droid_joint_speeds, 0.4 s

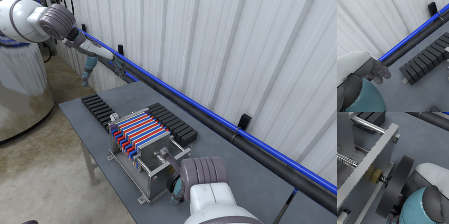R joints 133 77 -103 129 81 -64 57, 573 -268 48, -35 22 -91, 94 7 -34, 0, tips 20 53 151, 25 67 156, 9 56 78. L joints 145 71 -91 135 75 -77 58, 613 233 234, 1 0 -100, -99 14 -1, 119, tips 21 20 148, 30 -136 150, 5 -136 151. Torso joints 279. Base. Camera 323 -443 605, 57 57 -59, 74 -66 9

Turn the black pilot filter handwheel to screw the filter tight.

[0.01, 0.00, 0.01, -0.01, 0.02, -0.01, -0.02, 1.00, -0.012, -0.053, 0.021, -0.011, 0.070, 0.029, 0.000, 0.000, 0.000, 0.00, 0.00, 0.00, 0.00, 0.00, 0.00, 0.00, 0.00, 0.000, 0.000, 0.000, 0.000, 0.000, 0.000, 0.000, 0.000, 0.000, 0.000, 0.000, 0.000, 0.000]
